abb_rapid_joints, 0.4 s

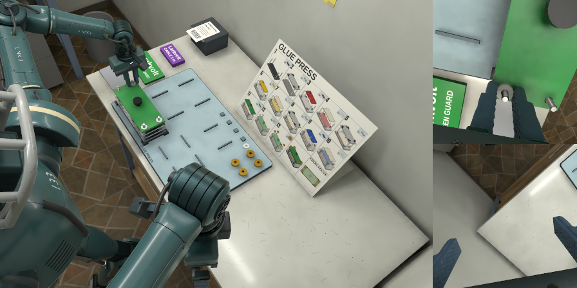R joints 147 22 -115 84 -39 98 -127, 404 -102 437, 0 0 -100, 0 100 0, 110. L joints 51 119 -77 105 -77 65 -75, 207 598 99, 0 0 -100, -87 -50 0, 19. Torso joints 390. Base. Camera 394 -297 1054, 7 54 -84, 100 -8 4
T_ROB_R: MoveAbsJ [147.0,22.4,-114.9,83.7,-39.5,98.3,-126.8], vmax, fine, tool0;
T_ROB_R: g_MoveTo 110.0;
T_ROB_L: MoveAbsJ [51.2,119.1,-77.2,105.1,-77.2,64.7,-75.0], vmax, fine, tool0;
T_ROB_L: g_MoveTo 18.8;
Set_torso [389.6];
Set_base [0.0,0.0,0.0];

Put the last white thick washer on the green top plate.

T_ROB_L: MoveAbsJ [51.2,119.1,-77.1,105.1,-77.2,64.8,-75.2], vmax, fine, tool0;
T_ROB_L: g_MoveTo 33.8;
Set_base [-0.1,0.0,0.0];
